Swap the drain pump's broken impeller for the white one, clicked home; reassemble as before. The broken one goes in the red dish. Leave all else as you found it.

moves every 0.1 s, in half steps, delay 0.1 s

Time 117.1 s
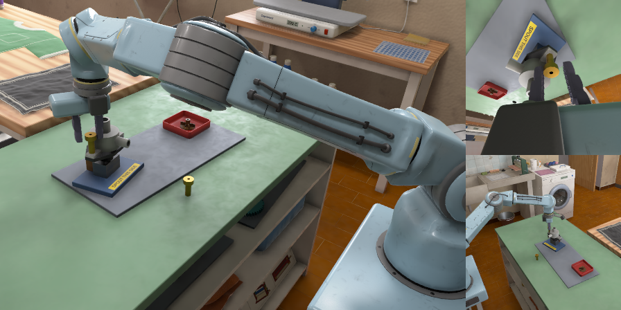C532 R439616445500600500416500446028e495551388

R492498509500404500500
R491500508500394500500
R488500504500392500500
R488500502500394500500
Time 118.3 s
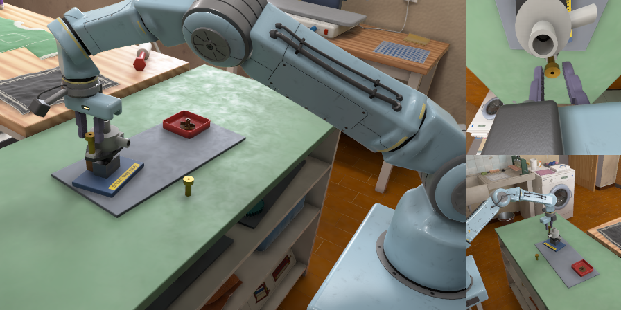C532 R434616445500600500593500462028e501541404

R503500487499392498500e510486515
R505498491500394500500
R507500489500394500500
R508500491500394500500
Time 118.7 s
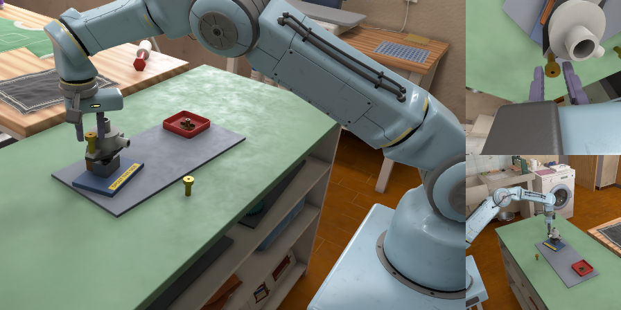C532 R434616442500600500587500549028e503538407

R509500492500394500500
R512500496500394500500
R512500498500392500500
R510500500500392500500
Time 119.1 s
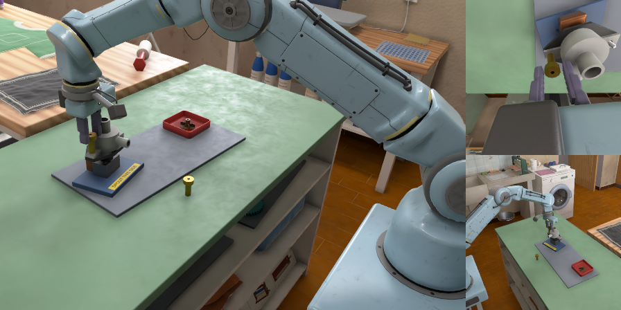C532 R436616441500600500525500597028e506534412

R511500501500394500500
R512500506500394500500
R511498507501392502500
R509500508500394500500
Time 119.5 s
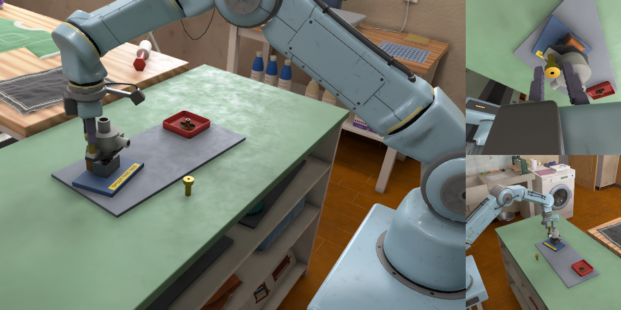C532 R438616441500600500456500590028e510531419

R508500509500392500500
R504500512500394500500
R502500512500396500500
R500500513500392500500
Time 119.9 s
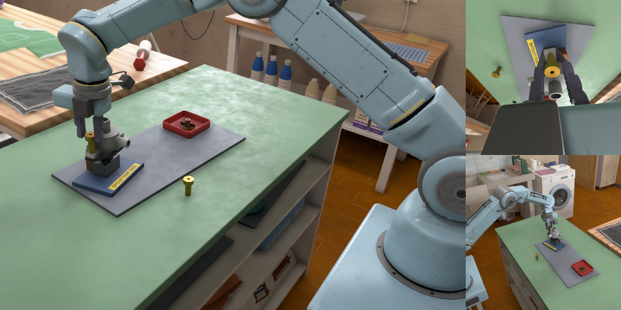C532 R440616443500600500402500521028e513531425

R497500513500398500500
R495500509500414500500
R494502505500436500500
R497500503500464500500
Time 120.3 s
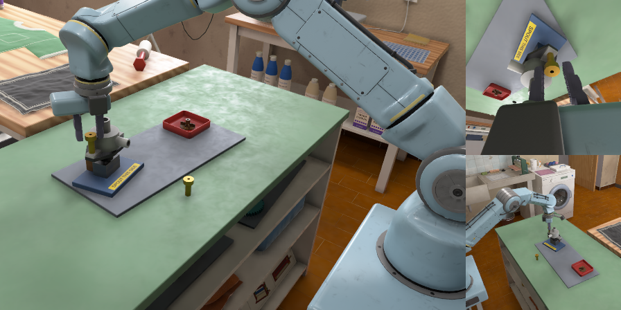C532 R439616446500600500413500450028e514534431

R500500500500488500500
R500500500
hold
R500500500500502500490
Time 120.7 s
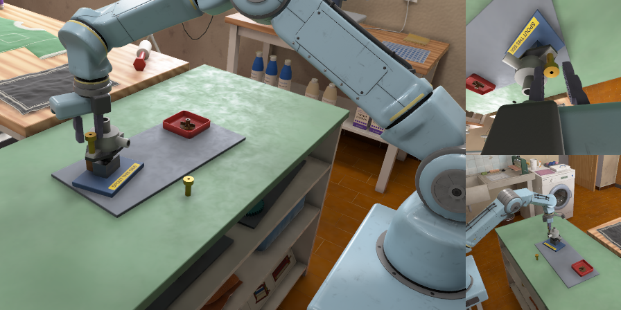C532 R439616446500600500423500436028e514534432

R499500498
R497500497500508500500
R500500497500528500500
R502500496500552500500
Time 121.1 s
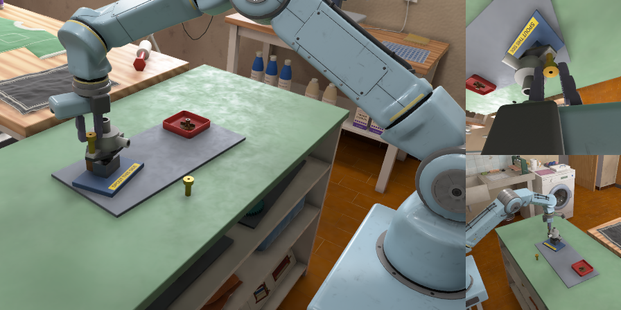C532 R439616446500600500422500437022e514534432

R502500493500578500494
R501500492500596500500
R500500490500604500500
R497500490500608500500
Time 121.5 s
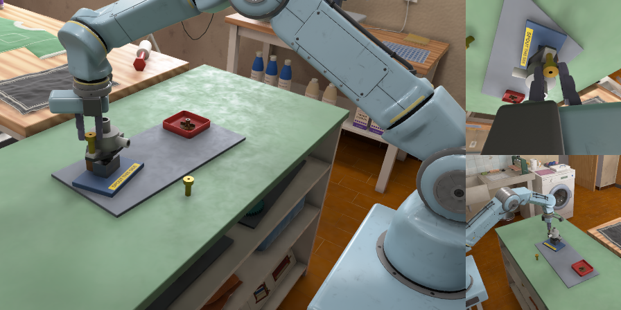C532 R439616445500600500402500478022e513533428

R495500491500608500500
R492500491500608500500
R492500494500606500500e484500461
R491500495500606500500
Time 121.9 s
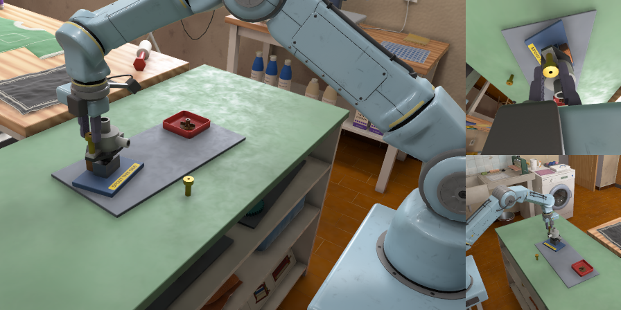C532 R439616443500600500422500563022e511532422

R489500496500606500500
R489500499500606500500
R490500500500606500500
R488500502500606500500
